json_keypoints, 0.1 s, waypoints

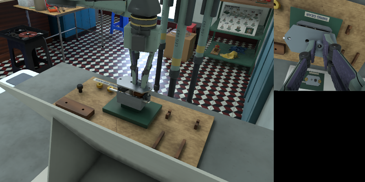R 568 317 130, 0 1 -100, -48 87 0, 14. Camera 967 666 437, -62 -56 -55, -69 72 5
{"arm": {"points": [568.4, 316.0, 249.9, 576.6, 302.0, 129.8, 560.3, 331.4, 129.9]}}

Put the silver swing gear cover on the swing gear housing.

{"arm": {"points": [568.4, 317.1, 247.3, 573.3, 307.9, 127.3, 563.6, 325.6, 127.2]}}
